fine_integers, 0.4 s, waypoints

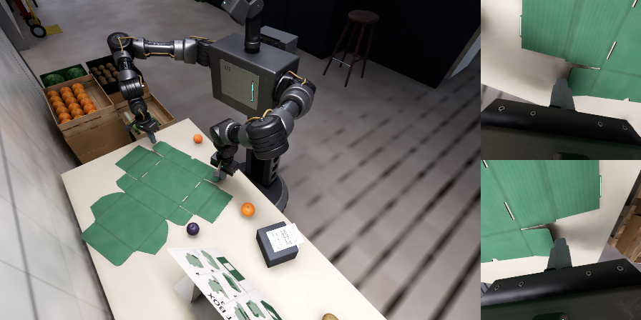R 457 -286 41, -2 10 -99, 15 -98 -10, 0. L 391 136 42, 2 -10 -99, 16 -98 10, 0. Base. Camera 849 628 921, -50 -43 -75, -66 75 1
45712,-28581,4131,-30296,-2281,251,0,39058,13626,4231,30308,2379,129,0,0,0,0

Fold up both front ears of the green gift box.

45490,-27142,2779,-29085,-2231,340,46,39368,12279,2803,29126,2285,265,0,-1,0,4
